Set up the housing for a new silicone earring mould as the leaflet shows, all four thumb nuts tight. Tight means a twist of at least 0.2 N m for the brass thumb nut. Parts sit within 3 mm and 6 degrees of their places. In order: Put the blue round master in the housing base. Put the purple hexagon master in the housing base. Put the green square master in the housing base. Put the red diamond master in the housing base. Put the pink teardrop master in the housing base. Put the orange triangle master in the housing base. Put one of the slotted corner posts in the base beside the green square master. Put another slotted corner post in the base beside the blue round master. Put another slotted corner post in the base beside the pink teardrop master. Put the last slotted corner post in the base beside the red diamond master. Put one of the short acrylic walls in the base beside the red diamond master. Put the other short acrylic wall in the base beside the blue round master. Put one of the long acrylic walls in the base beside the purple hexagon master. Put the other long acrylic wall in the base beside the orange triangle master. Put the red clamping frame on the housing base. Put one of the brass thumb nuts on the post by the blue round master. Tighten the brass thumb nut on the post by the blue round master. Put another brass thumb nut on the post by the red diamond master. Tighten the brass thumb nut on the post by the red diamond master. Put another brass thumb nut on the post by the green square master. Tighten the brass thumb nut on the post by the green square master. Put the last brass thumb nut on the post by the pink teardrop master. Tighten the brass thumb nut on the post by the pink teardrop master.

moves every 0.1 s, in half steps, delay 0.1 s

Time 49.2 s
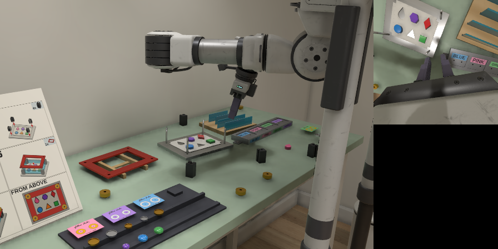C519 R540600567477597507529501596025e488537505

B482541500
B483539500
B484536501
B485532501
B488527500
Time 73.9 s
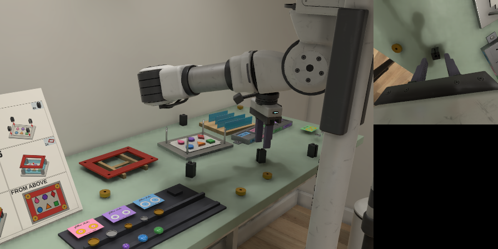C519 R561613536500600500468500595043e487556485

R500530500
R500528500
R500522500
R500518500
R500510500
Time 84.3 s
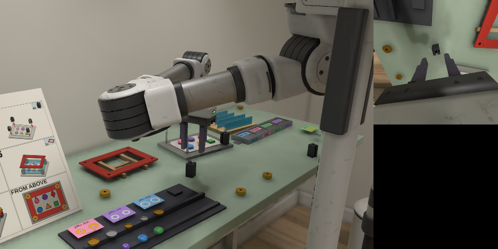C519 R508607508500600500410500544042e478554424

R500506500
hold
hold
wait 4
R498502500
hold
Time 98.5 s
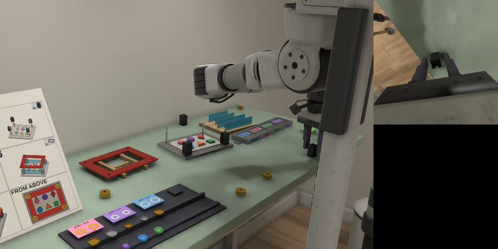C519 R603621550500600500444501583042e520559517

hold
hold
hold
hold
hold
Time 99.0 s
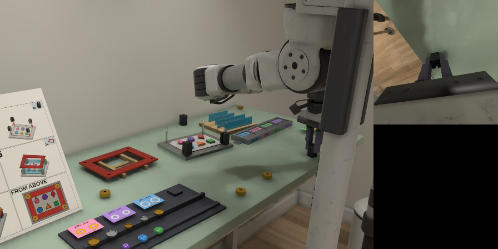C519 R603621550500600500444501583021e520560517

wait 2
R498482500
R492460501
R466444504
R436440505
R409454510500498500500
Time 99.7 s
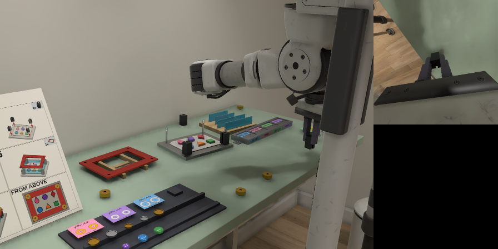C519 R599612551500600500444500583021e517557517

R394476510e430490448
R388488511500498500500
R389490513500496500500
R387490513
R387490513498498502500
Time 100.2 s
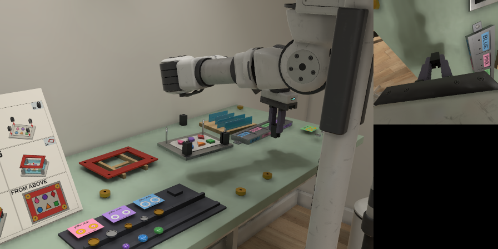C519 R571606554501600500442500582021e499552503

R387490513498498502500
R389488513e457492441
R388488511500498500500
R388490511500496500500
R389488513
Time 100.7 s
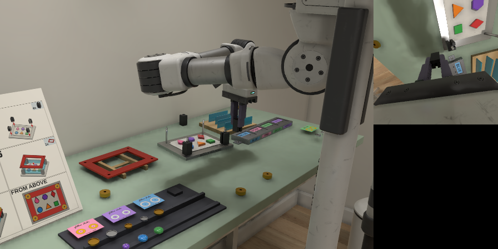C519 R541603556501600499441501581021e486549487

R389488513500498502500
R387488513500498502500
R389490513
R389488513502498500500
R389488513502496502500e489490475
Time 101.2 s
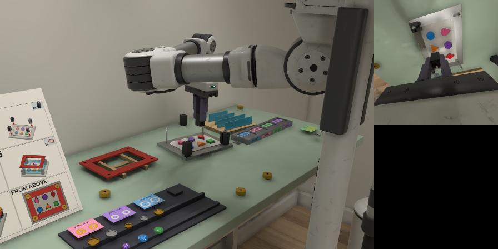C519 R511600559501600499439501579021e480545476

R393488512e494494485
R405492511
R436508507
R470522503
R490522501
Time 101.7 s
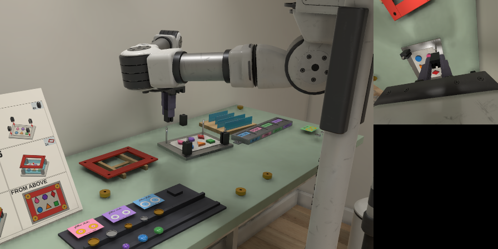C519 R488600562500600500438500579021e479543473

R498514500500498500500
hold
hold
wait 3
R500502498
R502504496
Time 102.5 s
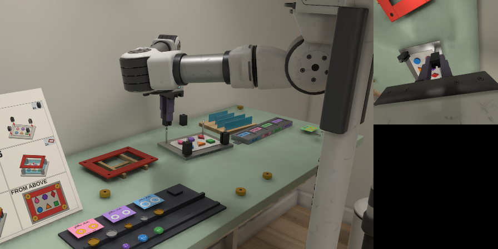C519 R487602562500600500437500578021e479545472

R502504496
R502504498
R500506500
R500506500
R500506500
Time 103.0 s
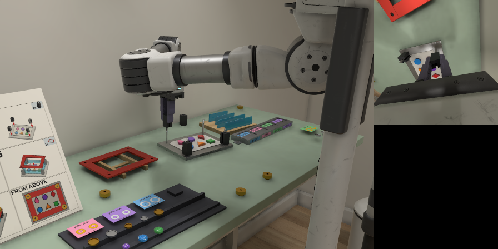C519 R488604561500600500437500578021e479546472

R500506500
R498508500500500498500
R498508500499500494500
R498510500499500494500
R498508500499500494500
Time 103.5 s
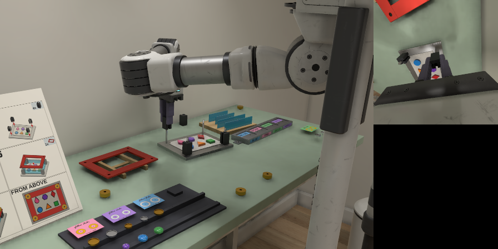C519 R487605561502600500437501578021e479546472

R500506500
R500506500500500498500
R500508500
R500508500
R500510500
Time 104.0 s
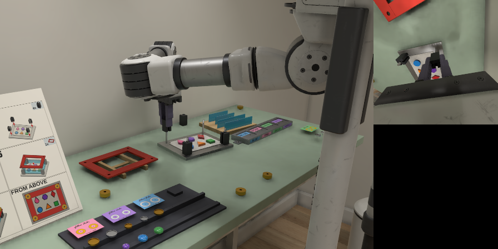C519 R487607561505600500437503578021e479548472

R502514500500500504500
R502518500501500506500
R498500500500500500500
hold
hold
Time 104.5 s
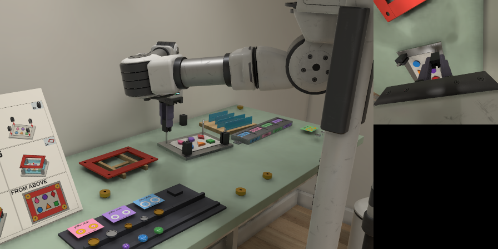C519 R487607561503600500437502578021e479548472

R500498500
hold
hold
R500498500498500502500
R500494502496500504500
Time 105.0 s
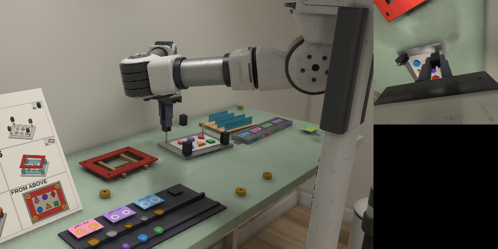C519 R487607561504600500437502578021e479548472

R500492502496500502500
R498494502498500498500
R498500502500500496500
R498506502
R498512500
